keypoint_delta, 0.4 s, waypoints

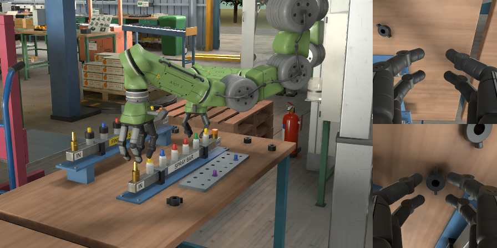R 41 585 2059, -1 100 1, 98 1 -19, 32, tips 18 -24 147, 18 24 147, -18 24 147, -18 -24 147. L -128 429 1300, 0 100 0, -50 0 -87, 28, tips 18 22 147, 18 -22 146, -18 -22 147, -18 22 147. Base. Camera 633, 0 26 97, 100 0 0

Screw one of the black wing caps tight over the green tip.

R500500499495501499504501498i500501500m500501500r500499500 L499500501498500496503500504t500501500i500501500m500500499r500500499 B500500500
